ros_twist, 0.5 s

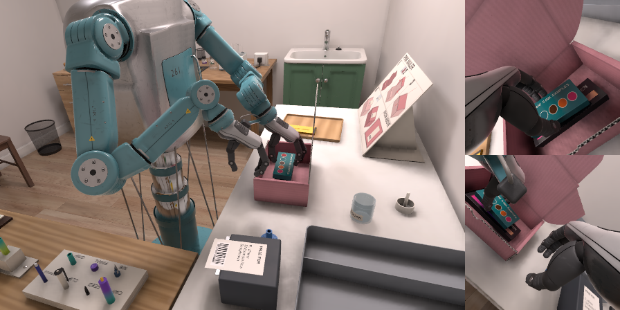R 378 -201 133, -7 -1 -100, 99 11 -7, 44, tips 15 17 124, 21 76 125, 4 76 125. L 458 -40 72, 0 0 -100, -100 -3 0, 50, tips 15 -14 125, 21 -79 126, 4 -79 125. Base. Camera 563 -822 553, -29 81 -50, 95 30 -6

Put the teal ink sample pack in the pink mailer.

right_twist: {linear: {x: 0.000, y: 0.000, z: 0.000}, angular: {x: 0.00, y: 0.00, z: 0.00}}
right_gripper: {position: 0.044}
right_thumb: {thumb_x: 0.000, thumb_y: 0.000, thumb_z: 0.000}
right_index: {index_x: 0.000, index_y: 0.000, index_z: 0.000}
right_middle: {middle_x: 0.000, middle_y: 0.000, middle_z: 0.000}
left_twist: {linear: {x: 0.000, y: -0.001, z: -0.049}, angular: {x: 0.00, y: 0.00, z: 0.00}}
left_gripper: {position: 0.035}
left_thumb: {thumb_x: 0.000, thumb_y: 0.000, thumb_z: 0.000}
left_index: {index_x: 0.000, index_y: 0.000, index_z: 0.000}
left_middle: {middle_x: 0.000, middle_y: 0.000, middle_z: 0.000}
cmd_vel: {linear: {x: 0.000, y: 0.000}, angular: {z: 0.000}}
